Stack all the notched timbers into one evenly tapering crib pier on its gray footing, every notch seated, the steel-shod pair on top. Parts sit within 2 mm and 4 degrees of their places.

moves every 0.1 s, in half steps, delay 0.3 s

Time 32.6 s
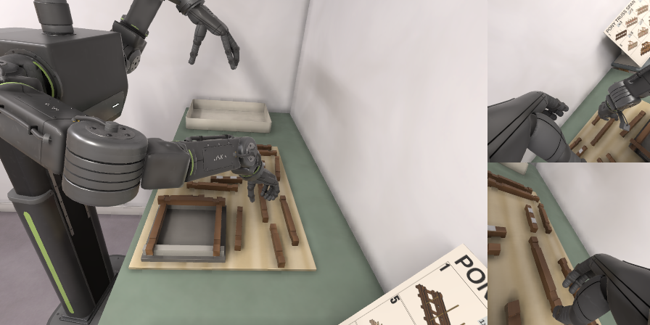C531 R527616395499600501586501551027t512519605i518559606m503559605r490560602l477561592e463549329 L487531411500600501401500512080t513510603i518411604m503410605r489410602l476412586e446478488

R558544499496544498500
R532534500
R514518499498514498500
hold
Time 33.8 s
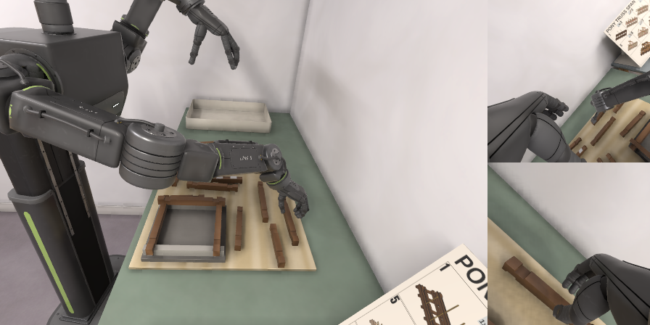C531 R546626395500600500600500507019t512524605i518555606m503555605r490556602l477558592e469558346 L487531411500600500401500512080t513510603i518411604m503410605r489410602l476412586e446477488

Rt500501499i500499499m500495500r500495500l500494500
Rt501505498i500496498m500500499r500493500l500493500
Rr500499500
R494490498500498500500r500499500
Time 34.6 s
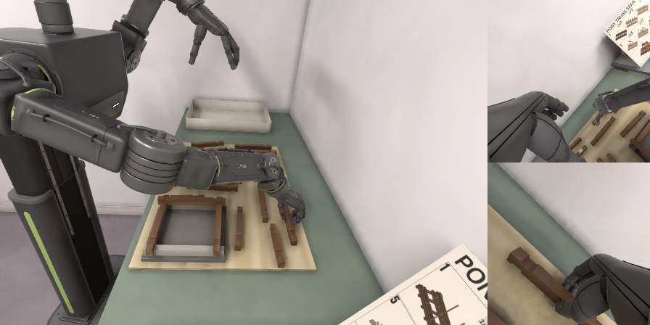C531 R546630395501600500600499509013t513526605i518551605m503552605r489550603l477547592e468560346 L487531411500600500401500512080t513510603i518411604m503410605r489410602l476412586e446477488

R393428448500432500500e447440373
R381438443500424502500e437444378
R377448443500420502500e428450388
R377458443502420502500
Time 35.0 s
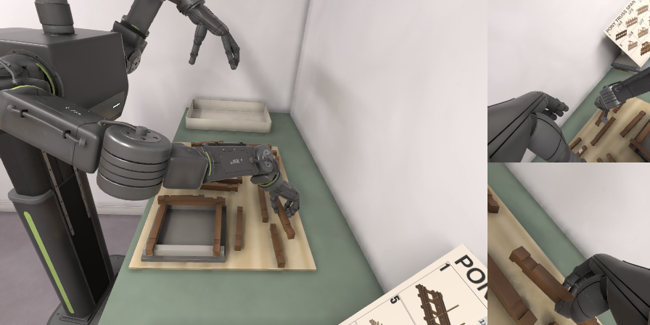C531 R535619389501600500594499534013t513526605i518551605m503552605r489550603l477547592e463551329 L487531411500600500401500512080t513510603i518411604m503410605r489410602l476412586e446478488

R379464443502420502500
R379472443502420502500
R379478443502418500500t499506499i500497500
R377486445502418500500
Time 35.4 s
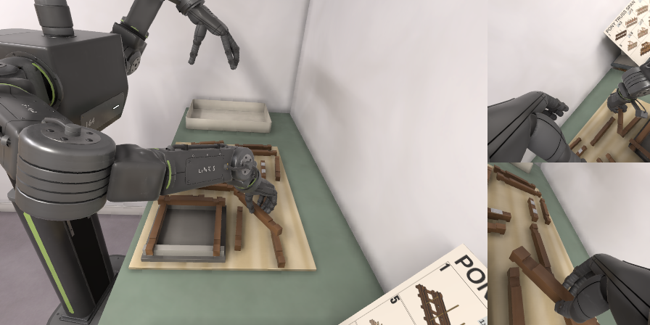C531 R515612379501600500570500571013t513526605i518551605m503552605r489550603l477547592e451544311 L487531411500600500401500512080t513510603i518411604m503410605r489410602l476412586e446479488

R377494445502418500500e427512452
R381506445500420502500
R387520448500422502500
R402534456500434502500
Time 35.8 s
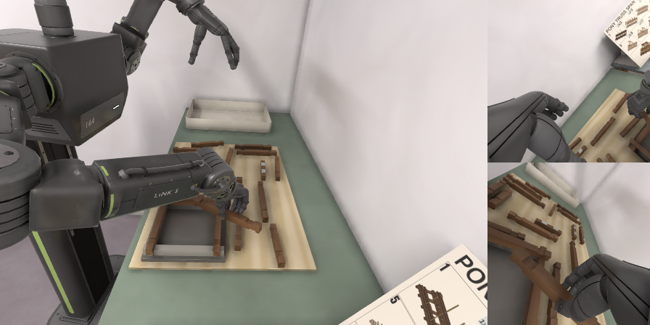C531 R496610370501600500532500595013t513526605i518552606m503552605r489550603l477547592e437546300 L487531411500600500401500512080t513510603i518411604m503410605r489410602l476412586e446478488

R428546468500450502500
R455544481500470502500
R476530491500484502500
hold
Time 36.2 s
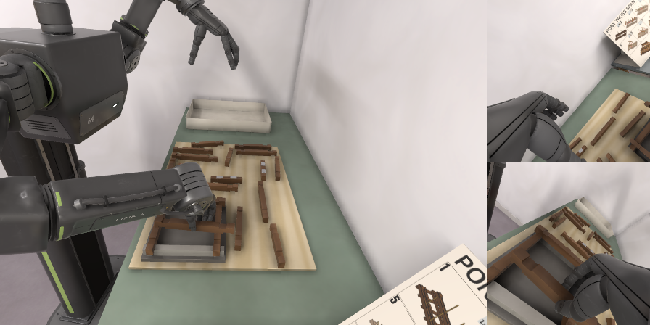C531 R480614362501600500495500600013t513526605i518552606m503552605r489550603l477547592e428548295 L487531411500600501401500512080t513510603i518411604m503410605r489410602l476412586e446477488

hold
hold
hold
R498504502502500506500
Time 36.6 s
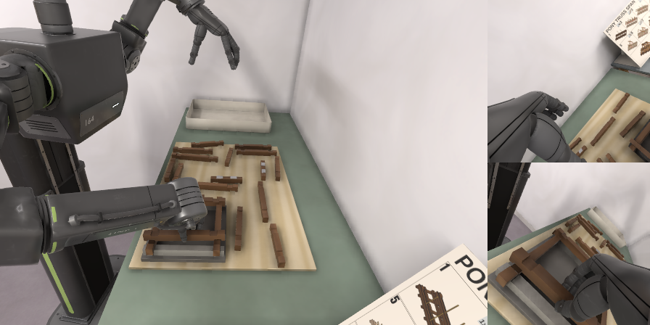C531 R477618360500600500488500599013t513526605i518552606m503552605r489550603l477547592e428550295 L487531411500600500401500512080t513510603i518411604m503410605r489410602l476412586e446477488

R500510502501498510500
R500516502
R500518502
R498516502
R496514502
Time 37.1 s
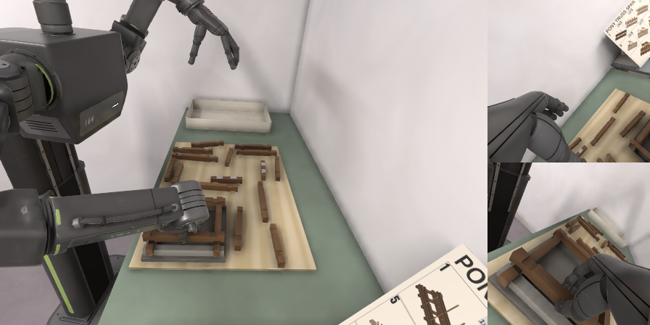C531 R477620360496600501487498599013t513526605i518552606m503552605r489550603l477547592e429551296 L487531411500600501401500512080t513510603i518411604m503410605r489410602l476412586e446477488

R498508502500500500500
R498504502
hold
hold
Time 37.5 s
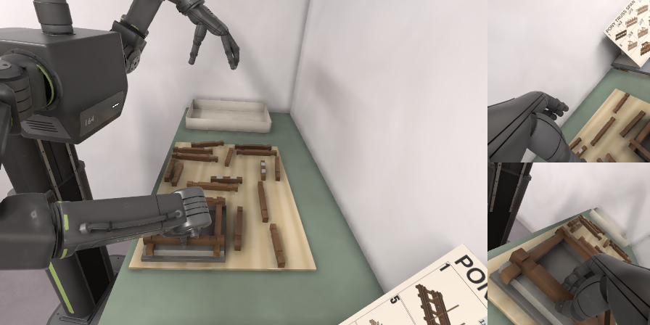C531 R477622360495600501487498599013t513526605i518552606m503552605r489550603l477547592e430552296 L487531411500600501401500512080t513510603i518411604m503410605r489410602l476412586e446477488

Rt499503499i500498499r500499500
Rt500501500i500501500r500500501
Rt500499500m500501500r500501500l500501500
Rt500498500i500502500m500502500r500502500l500502500
Rt500498500i500502500m500503500r500503499l500503500
R498498502t500497500i500503500m500504500r500503500l500504500
R498496500t500493499i500508499m500508500r500509499l500509500
R498490498t500495499i500506499m500506500
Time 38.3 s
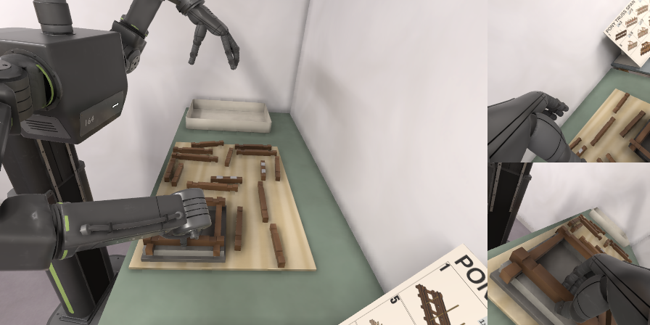C531 R477623360495600501487498599017t513524605i518554606m503554605r489552603l477549592e430552296 L487531411500600500401500512080t513510603i518411604m503410605r489410602l476412586e446477488

R502470500500502500500m500502500l500508500
R508448508500508500500t499500500i499500500m500499501r500501500l500505500
R528434532500526500500t500501500e512472503
R549434557500548498500i500499500e526468509
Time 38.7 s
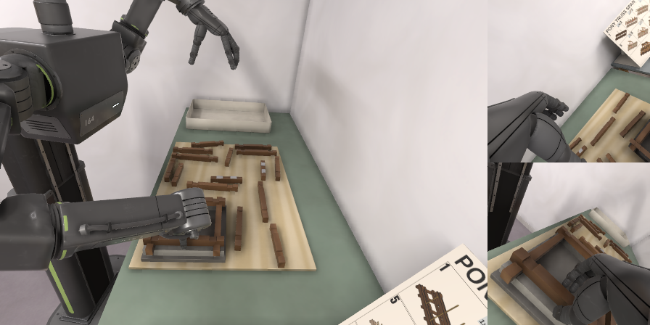C531 R477621360495600501487498599029t513519604i518560605m503560605r489560602l477558592e429552296 L487531411500600500401500512080t513510603i518411604m503410605r489410602l476412586e446477488

R568450576500566498500
R577468587500574498500
R583484591498580498500
R583496593498580498500
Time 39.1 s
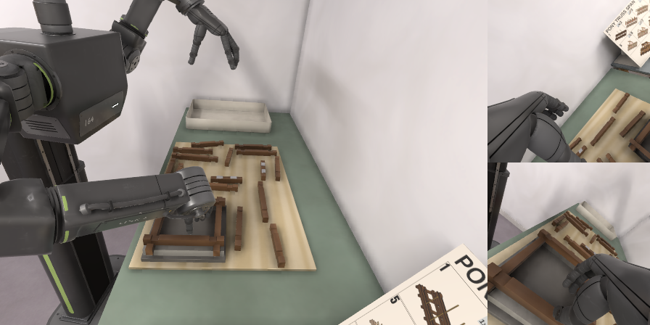C531 R484612367496600502509499600027t512519604i518559605m503559606r489559602l477561592e432547297 L487531411500600501401500512080t513510603i518411604m503410605r489410602l476412586e446478488

R583502595498582496500
R583508597500580496500
R585514597500582494500
R585520597500582496500
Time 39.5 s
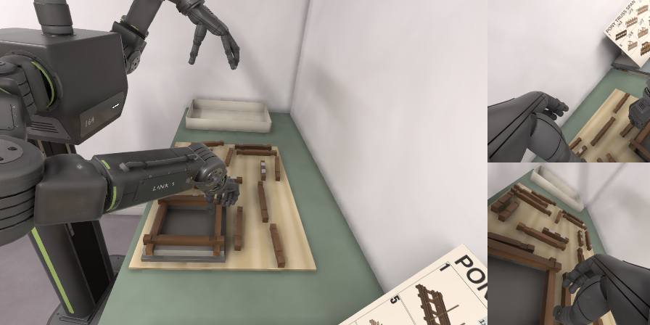C531 R498610381496600501551501586027t513519604i518559605m503559606r489559602l477561592e444543305 L487531411500600501401500512080t513510603i518411604m503410605r489410602l476412586e446478488

R587526597500582494500
R587532597498582496500
R583538593498580496500
R575544586498574496500e556552639
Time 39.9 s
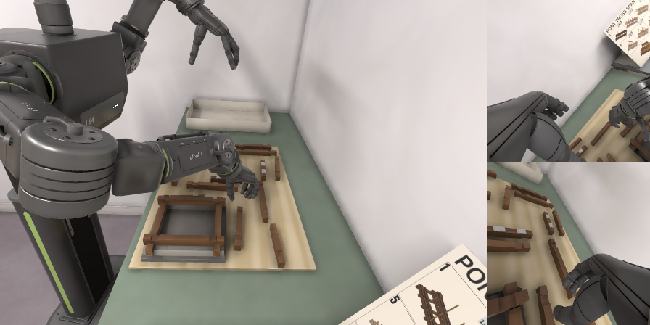C531 R511613396498600501583501555027t513519604i518559605m503559606r489559602l477561592e458547320 L487531411500600501401500512080t513510603i518411604m503410605r489410602l476412586e446478488

R560550570498560496500
R543550551498546496500
R524538529498528498500
hold
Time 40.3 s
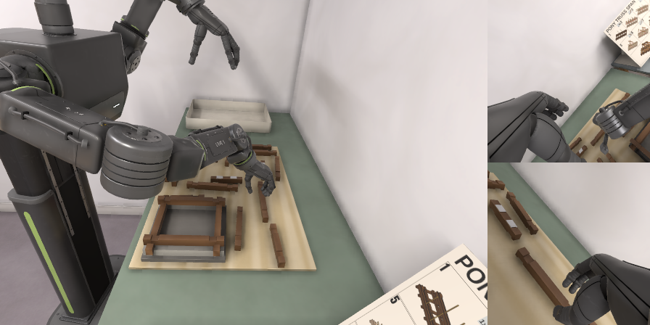C531 R525620410499600501599501517027t513520604i518559605m503559606r489559602l477561592e467556341 L487531411500600500401500512080t513510603i518411604m503410605r489410602l476412586e446478488

hold
hold
hold
hold
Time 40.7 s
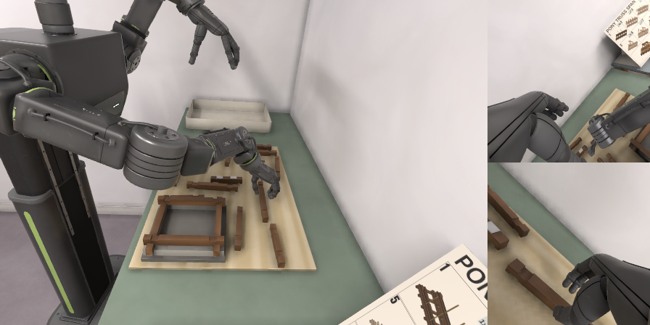C531 R528625414500600500600500505027t513520604i518559605m503559606r489559602l477561592e469559348 L487531411500600500401500512080t513510603i518411604m503410605r489410602l476412586e446478488

R498518502t500505500i500495500m500494500r500495500l500495500
R498534502
R498540500i500495500m500494500r500495500
R498532498t500504500i500495500m500494500r500495500l500494500
R498520498i500495500m500494500r500495500l500494500
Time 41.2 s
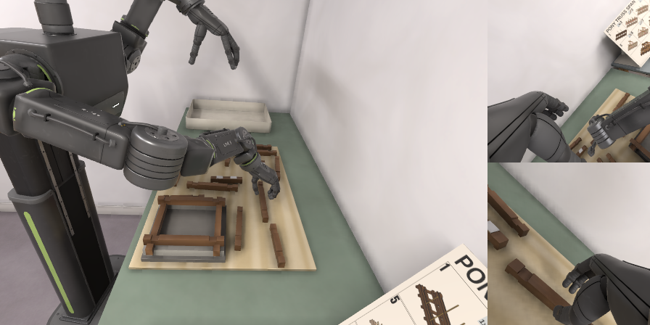C531 R528626414500600500600500505022t513522604i518557605m503556606r489557602l477559592e469561349 L487531411500600500401500512080t513510603i518411604m503410605r489410602l476412586e446478488

R498510500500500498500t500504500i500495500m500496499r500495500l500494500
Rt500499500i500494500m500500499r500495500l500493499
R496498500t500504499i500499499m501498499r501494500
R490482493r501499500
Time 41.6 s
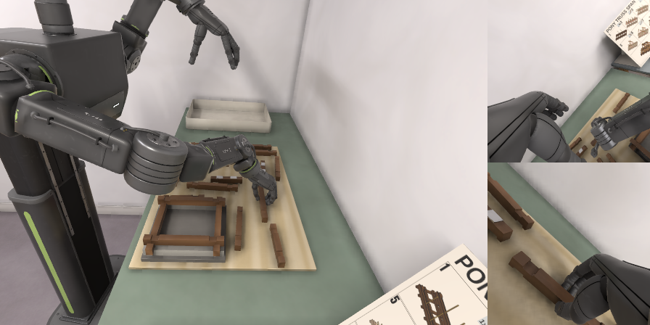C531 R528631414500600500600500505014t513525605i518551606m503550606r489551602l477552592e468563350 L487531411500600500401500512080t513510603i518411604m503410605r489410602l476412586e446478488

R481462483r500499499e502474472
R464442464500498500500m500498500r500499499
R441432445500496500500
R422428423500494500500m500498499r500501500
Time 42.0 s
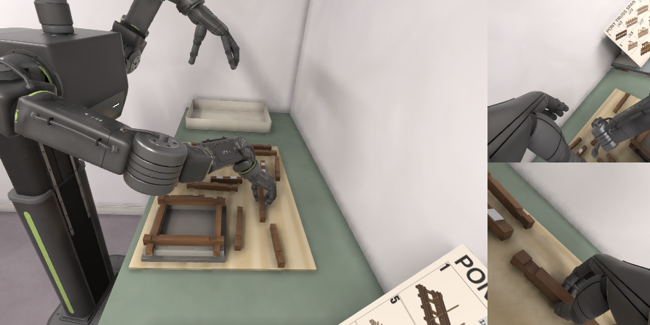C531 R527631414500600500600500505013t513524605i518551605m504549605r490548603l476546591e468562348 L487531411500600500401500512080t513510603i518411604m503410605r489410602l476412586e446478488

R409432411e458456385
R399440402500494502500e445458381
R395450400500494502500e433458380
R397466402500492502500
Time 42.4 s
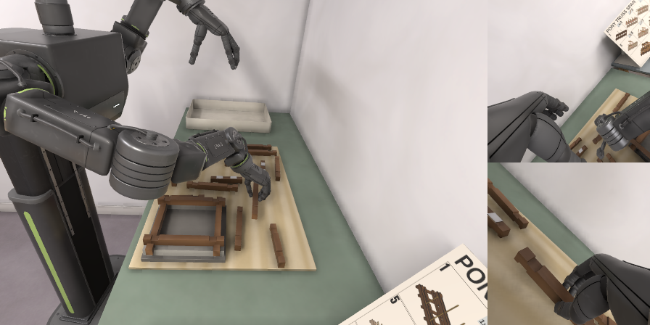C531 R518620405501600500600499507013t513524605i518551605m504549606r489548602l476546591e464555332 L487531411500600500401500512080t513510603i518411604m503410605r489410602l476412586e446478488

R403480408
R422502425498494502500
R441520447
R466522470
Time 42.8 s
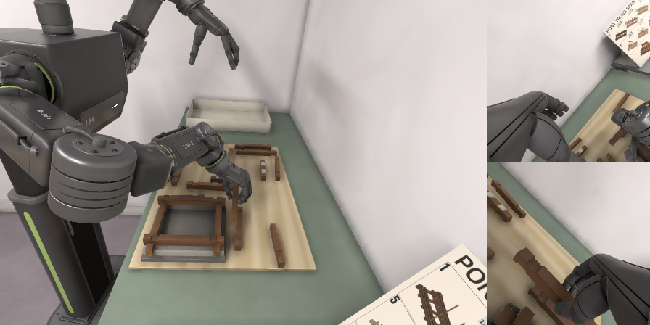C531 R503613388501600501599499511013t513524605i518551605m504549606r489549602l476546591e453550314 L487531411500600500401500512080t513510603i518411604m503410605r489410602l476412586e446478488

hold
hold
hold
hold
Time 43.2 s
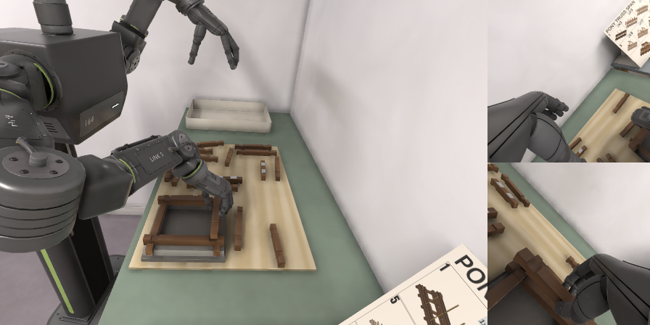C531 R494615380501600500599499513013t513524605i518551605m504549606r489549602l476546591e446551307 L487531411500600500401500512080t513510603i518411604m503410605r489410602l476412586e446478488

R498506500498498502500
R500512502496498504500
R500518502
R500518502
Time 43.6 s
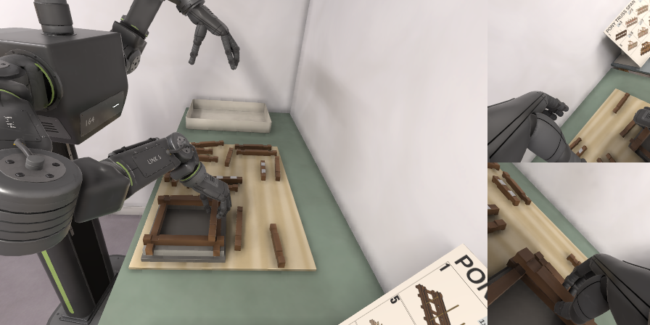C531 R493615379500600500599500513013t513524605i518551605m504549606r489549602l476546591e446551307 L487531411500600500401500512080t513510603i518411604m503410605r489410602l476412586e446478488

R498516502
R498514500
R498510500
hold
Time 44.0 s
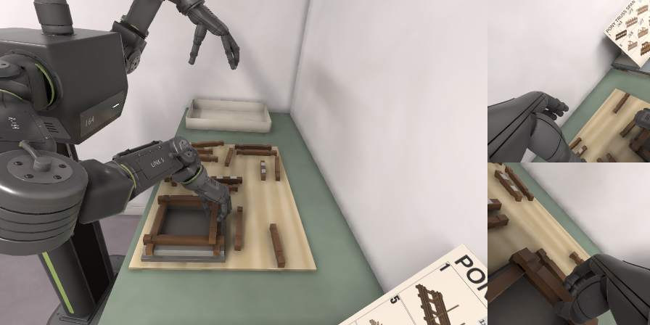C531 R494619380499600498599502514013t513524605i518551605m504549606r489549602l476546591e447553308 L487531411500600500401500512080t513510603i518411604m503410605r489410602l476412586e446478488

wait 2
Rt500502500m500499500
Rt501500500i500501500m500500501
Rt500499500m500501500r500501500l500501500
R498498502t500498500i500502500m500502500r500502500l500502500
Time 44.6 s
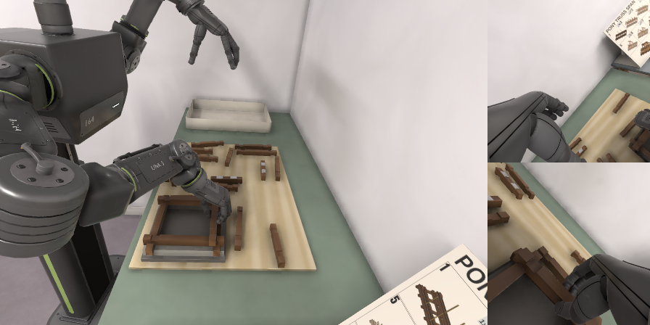C531 R494620379499600498599502514015t513523605i518552605m504550606r489549602l476546591e447553308 L487531411500600500401500512080t513510603i518411604m503410605r489410602l476412586e446478488

R496496502t500498500i500503500m500503499r500503500l500503500
R492490502t500497500i500503500m500503500r500504500l500504500
R492466500t500495500i500506501m500508500r500509500l500510500e498480496
R492442508500496500500t499500500i500502501m500504500r500505500l500508500e500464494
R483434547500480500500t500499500i500504500m500505500r500505500l500509500e519462511
R471442592500460500500l500506500e542472538
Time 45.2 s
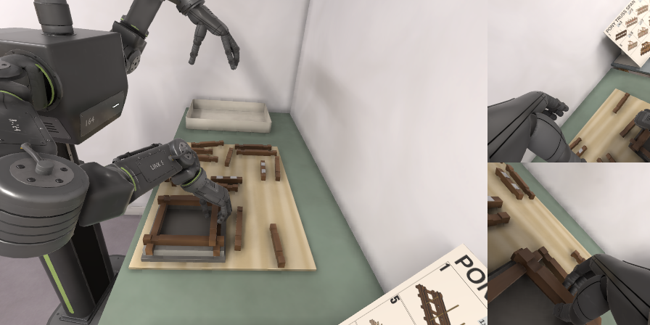C531 R493618379499600498599502513022t513520605i518555605m504554606r489554602l476551591e446553308 L487531411500600500401500512080t513510603i518411604m503410605r489410602l476412586e446478488

R460462632500444500500e562482564
R455480652500434498500e570494578
R451496661502430500500e573500594
R449506663502430500500e570508604
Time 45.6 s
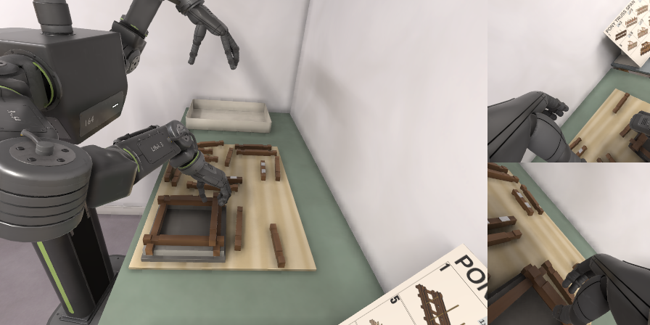C531 R489609391499600498595501530027t513520605i518559605m504559606r489559602l476560591e452547312 L487531411500600501401500512080t513510603i518411604m503410605r489410602l476412586e446478488

R447512663502430500500e566510614
R447516663504430500500e557514621
R447522663504430500500e551510631
R449526663504430500500
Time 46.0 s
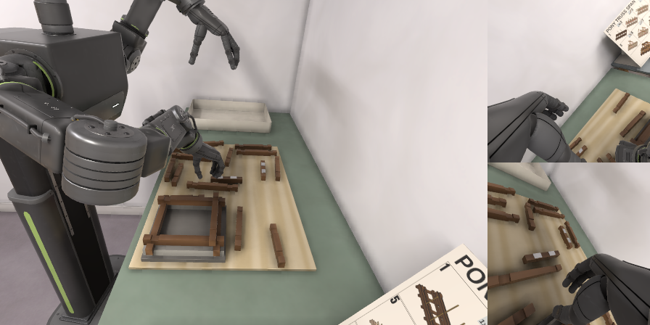C531 R482609417500600498577501564027t513519605i518559605m504559606r489559602l476561591e463548329 L487531411500600501401500512080t513510603i518411604m503410605r489410602l476412586e446478488

R449530661504430500500
R449534659504430500500
R451540653504434500500e506538639
R456544644504438500500e491568626
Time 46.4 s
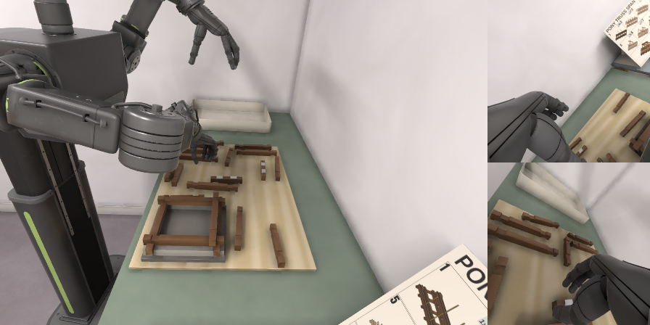C531 R474613443500600498546501589027t513519605i518559605m504559606r489559602l476561591e471549350 L487531411500600500401500512080t513510603i518411604m503410605r489410602l476412586e446478488

R463548616504450500500e478590597
R473548585504464500500e472594569
R483536547e476572537
R491520522502490498500
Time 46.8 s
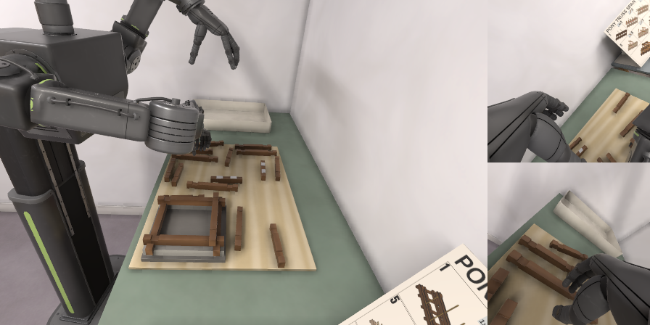C531 R467620467500600499512501599027t513519605i518559605m504559606r489559602l476561591e471557372 L487531412500600500401500512080t513510603i518411604m503410605r489410602l476412586e446478488

hold
hold
hold
hold
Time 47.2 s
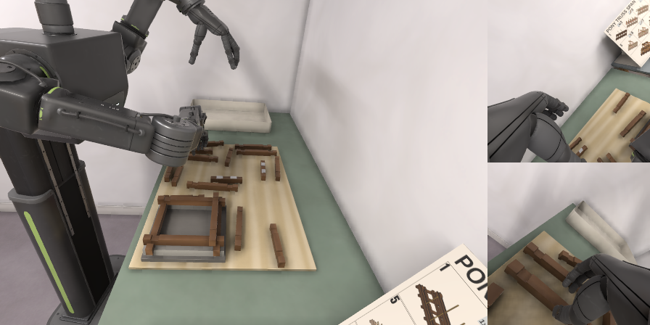C531 R465625473500600500503500600027t513519605i518559605m504559606r489559602l476561591e468566376 L487531412500600500401500512080t513510603i518411604m503410605r489410602l476412586e446478488

hold
R498500498
R498500496
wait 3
R496516498500502502500t500505499i500498500m500496499r500497500l501497500e492522498
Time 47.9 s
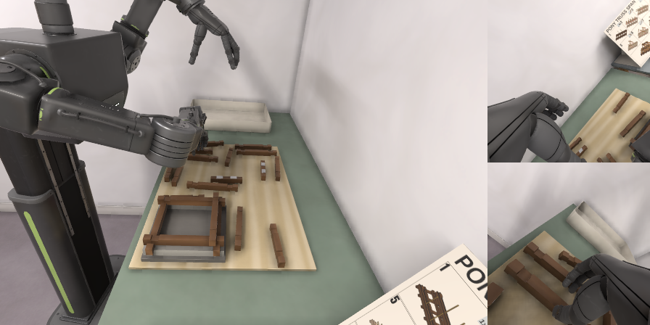C531 R465625473501600500503500600027t513519605i518559605m504559606r489559602l476561591e468566376 L487531412500600500401500512080t513510603i518411604m503410605r489410602l476412586e446478488

R496532496t500507499i500495500m500494499r500495500l501494500e484542497
R498538496t500506500r500495500e480552497
R498532496i500495500m500496500r500494500l500495500e482544497
R498520498t500503500i500495500m500496500r500494500l500496500
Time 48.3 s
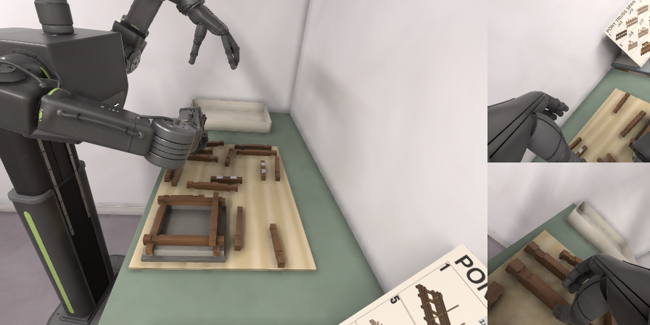C531 R464627473500600500503500600021t513523604i518557605m504556605r489557602l477558591e467569376 L487531412500600500401500512080t513510603i518411604m503410605r489410602l476412586e446478488

Rt500504500i500495500m500496500r500494500l500496500
Rt499500500i500495500m500495500r500499500l500496500
R498496500t500503499i499499500m500501500r501498499l500496500
R498474500t500504499m500501500e496508496
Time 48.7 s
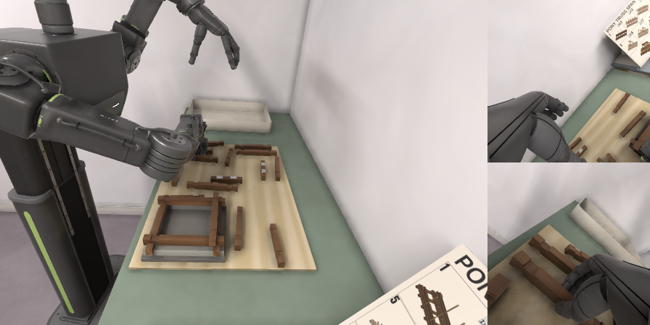C531 R465631472500600500504500600014t513525605i518552605m504552605r489551603l477552591e465574376 L487531412500600500401500512080t513510603i518411604m503410605r489410602l476412586e446478488

R496448492500496500500e495516488
R494428458500478500500i500499499r499500500e500508456
R493422415500458500500i500498499e512486423
R491430375500436500500e516470393
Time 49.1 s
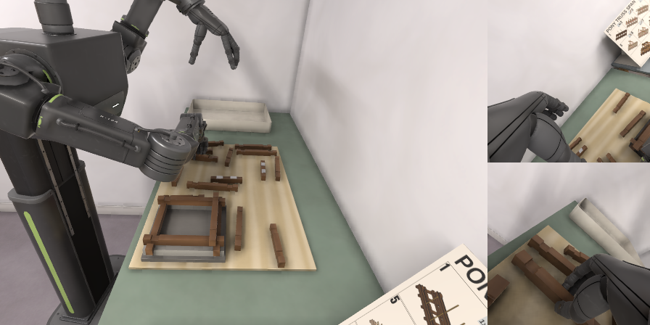C531 R464628472499600500503500600014t513526605i517552606m503552605r490550602l477549591e464576375 L487531412500600500401500512080t513510603i518411604m503410605r489410602l476412586e446478488

R488442351500424500500
R487454339500416500500
R485464335500412500500
R485472333500410502500e490460393
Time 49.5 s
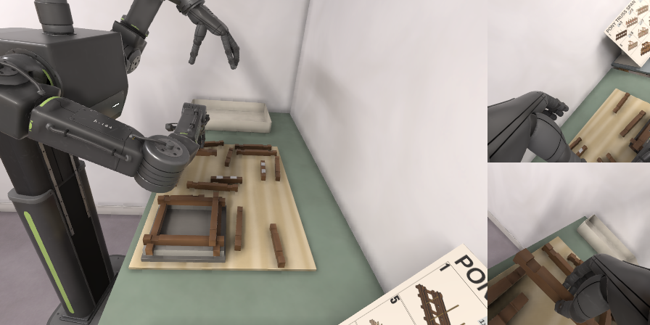C531 R464617456500600500475500597014t513526605i517552605m503552605r489550602l477548591e466573360 L487531412500600500401500512080t513510603i518411604m503410605r489410602l476412586e446478488

R485476333498410502500e496428402
R485480333498412502500e499400412
R487484335498412502500e496386422
R487488335498412504500e490382429
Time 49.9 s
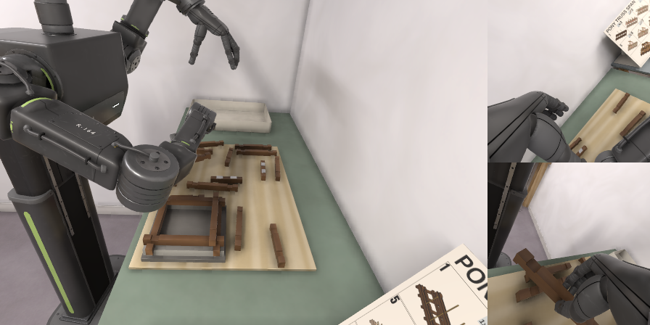C531 R462612429501600500432501573014t513526605i517552605m503552605r489550602l477548591e465566342 L487531411500600500401500512080t513510603i518411604m503410605r489410602l476412586e446478488

R487492335498414504500e487382445
R487500339498416504500e481394453
R489508349498420502500e480404465
R489520375498434502500e485422481
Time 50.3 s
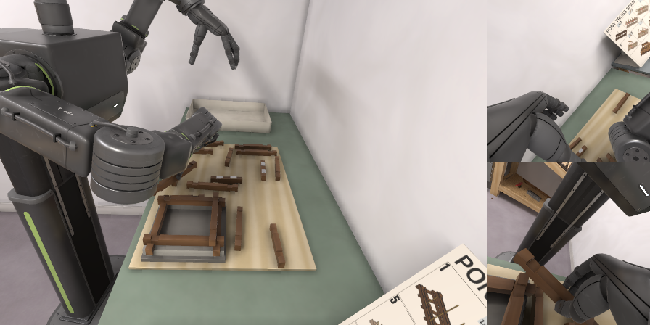C531 R460611402501600500405501532014t513526605i517552605m503552605r489550602l477548591e464548329 L487531411500600500401500512080t513510603i518411604m503410605r489410602l476412586e446478488

R491528405498450502500e494440500
R493524442498470502500e498462502
Rt499503499r501499500
R499504490
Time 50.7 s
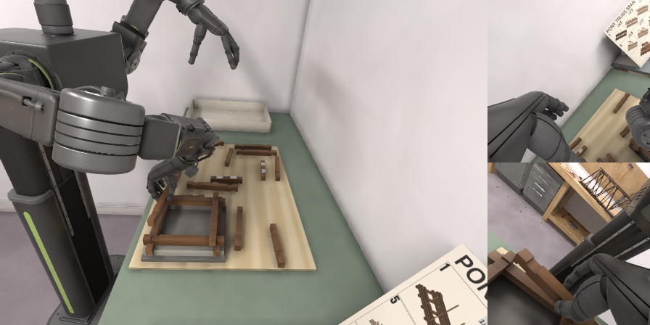C531 R459613381500600501400500494014t513526605i517552605m503552605r489550602l477548591e461535324 L487531411500600500401500512080t513510603i518411604m503410605r489410602l476412586e446478488

hold
hold
hold
hold
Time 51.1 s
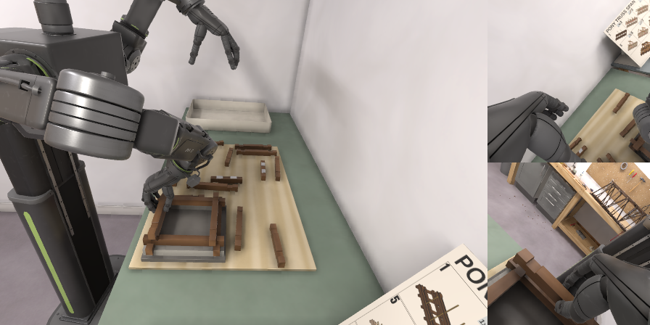C531 R459615377500600500401500487014t513526605i517552605m503552605r489550603l477548591e461532325 L487531411500600500401500512080t513510603i518411604m503410605r489410602l476412586e446477488

hold
R498498502
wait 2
R500506502502500502500e504500506
R502512502e506500508
R502516502502500502500e507500512
R500518502e507498512
R500518502e507500512
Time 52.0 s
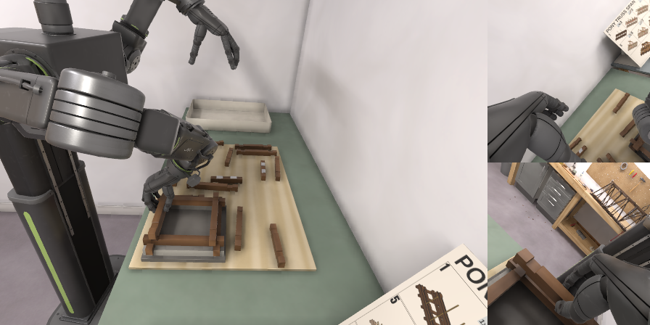C531 R459616377499600500401499487014t513526605i517552605m503552605r489550603l477548591e461532326 L487531411500600500401500512080t513510603i518411604m503410605r489410602l476412586e446478488

R498514502
R498510502
R498504500
hold
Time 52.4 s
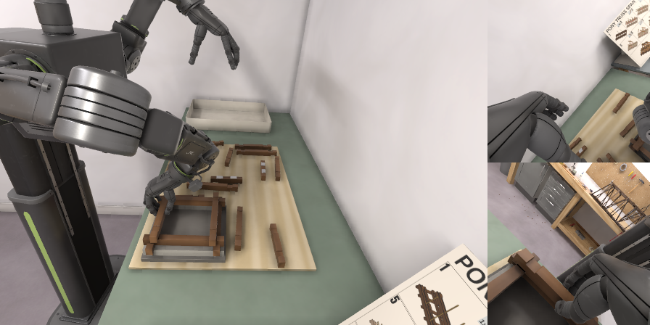C531 R459619377498600501401498487014t513526605i517552605m503552605r489550603l477548591e462532328 L487531411500600500401500512080t513510603i518411604m503410605r489410602l476412586e446478488

hold
L507506520500510500500t500498501i500502501m500503500r500503500l500502501
Rt500501500i500499500 L518516543500520500500t500492501i500508501m500508500r500508500l500506503
Rt500499500i500501500m500501500r500501500 L532540572500534500500t500489501i500512501m500512500r500512500l500508504
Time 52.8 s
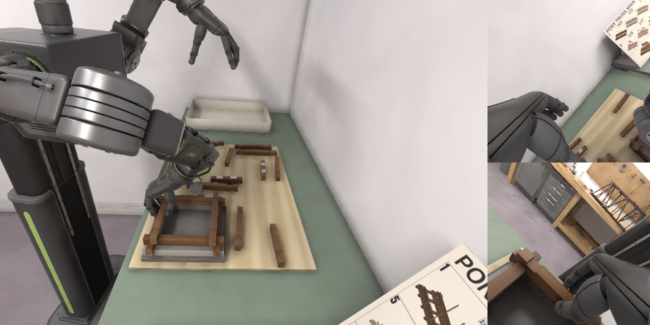C531 R459619377498600501401498487014t513526605i517552605m503552605r489550603l477548591e463533328 L487531411500600500401500512080t513510603i518411604m503410605r489410602l476412586e446478488

Rt500498500i500502500m500502500r500502500l500502500 L543568593500544500500t500488500i500512500m500512500r500512500
R500496504t500498500i500502500m500503500r500503500l500503500 L548592605500550500500t500488500i500511500m500512500r500512500l500506503e523596625
R502492502500502500500t500497500i500503500m500503500r500503500l500504500 L548606609500552500500t500488500i500511500m500512500r500512500l501509502e515608623
R504474492500512500500t500494500i500506500m500506500r500509500l500508500 L548610607500552498500t500486500i500512500m500512500r500512500l501513502e505616616
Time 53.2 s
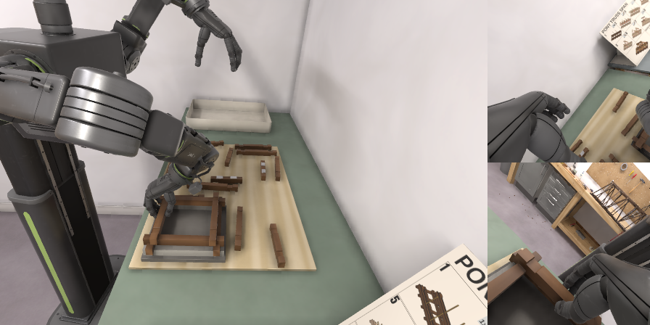C531 R459619377498600501401499487015t513525605i517553606m503552605r489551603l477548591e462533328 L490535418500600500403500524068t513501605i518421606m503420605r490420602l476419589e449485500

R507452480500526500500t500495500r500507500l500509500 L546614605500552498500t500488500i500511500m500512500r500511500l500514501e498620606
R512436465500546500500t500497500l500508500 L546616603500550498500t500490499i500504500m500502500r500505500l500507500e493626594
R517428453500564500500l500505500 L546616603500550500500t500501500i500502500m500501500l500499500e489628580
R521428445500576500500 L546618601500550500500t500499500i500502500m500502500r500502500l500502500
